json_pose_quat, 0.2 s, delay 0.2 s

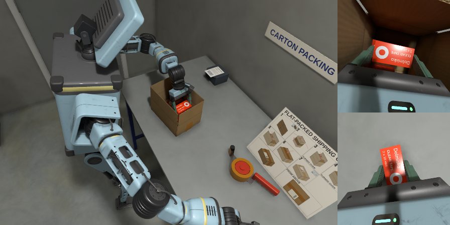R 491 -683 17, 48 -13 -87, -25 -97 0, 52. L 442 -23 120, 12 -32 -94, -94 -35 0, 97. Base. Camera 100 -817 1066, 20 62 -76, 96 -29 2
{"right": {"position": [0.491, -0.683, 0.017], "rotation": [0.035, 0.958, -0.121, 0.257], "gripper": 0.052}, "left": {"position": [0.442, -0.023, 0.120], "rotation": [0.101, 0.810, -0.560, 0.141], "gripper": 0.097}, "base": [0.000, 0.000, 0.000]}

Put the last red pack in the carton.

{"right": {"rotation": [0.035, 0.958, -0.121, 0.258], "gripper": 0.047}, "left": {"position": [0.441, -0.023, 0.084], "rotation": [0.116, 0.804, -0.558, 0.169], "gripper": 0.108}}
